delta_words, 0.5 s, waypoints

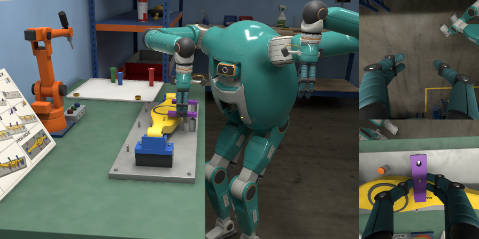R 21 434 1275, -1 100 -3, -5 -3 -100, 22, tips 0 -19 145, 12 20 146, -12 20 147. L 398 297 1118, -1 100 1, 15 -1 99, 59, tips 0 39 145, 12 -38 147, -12 -38 147. Base. Camera 1330, 1 34 94, 100 -3 0

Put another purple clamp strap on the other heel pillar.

R down 12 tipaway 0 close 15t500524489i500479492m500478491 L right 0 open 1t500501500i500499500m500500500 B500500500
